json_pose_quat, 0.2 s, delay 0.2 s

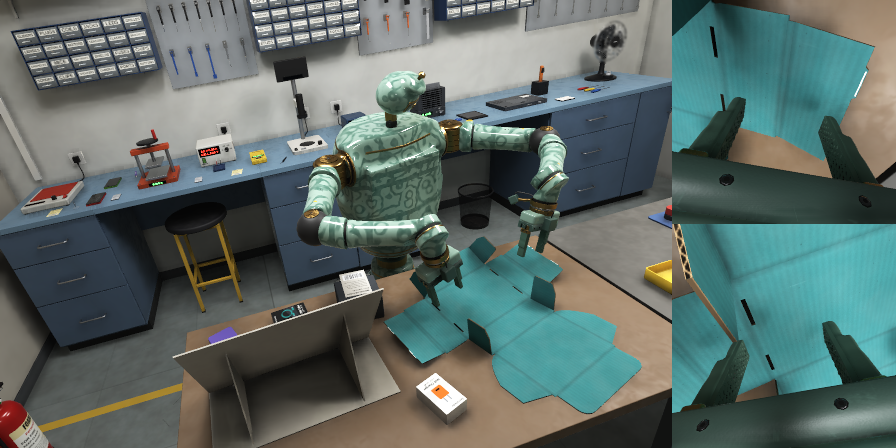R 528 -159 82, 0 26 -97, -3 97 26, 71. L 522 157 82, 1 -24 -97, -2 97 -24, 71. Base. Camera 1214 -732 785, -82 34 -47, 45 88 -14
{"right": {"position": [0.528, -0.159, 0.082], "rotation": [0.002, -0.014, 0.992, 0.129], "gripper": 0.071}, "left": {"position": [0.522, 0.157, 0.082], "rotation": [0.004, -0.012, 0.993, -0.120], "gripper": 0.071}, "base": [0.000, 0.000, 0.000]}

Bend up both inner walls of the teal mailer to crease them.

{"right": {"position": [0.530, -0.201, 0.053], "rotation": [0.002, -0.014, 1.000, 0.009], "gripper": 0.051}, "left": {"position": [0.522, 0.200, 0.052], "rotation": [0.001, -0.012, 1.000, -0.001], "gripper": 0.051}}
